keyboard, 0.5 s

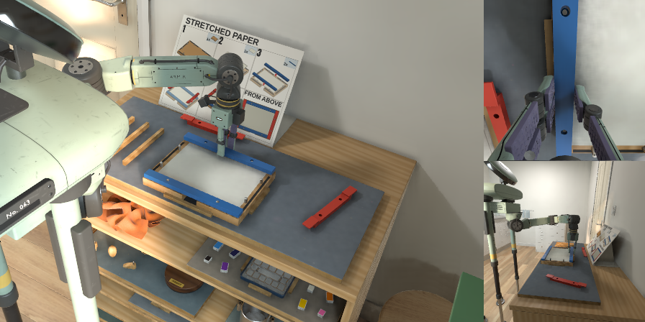R 25 911 1188, 0 100 0, -47 0 -88, 23. Base. Camera 981, 5 63 78, 100 -8 0

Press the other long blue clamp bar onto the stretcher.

> f11 x23
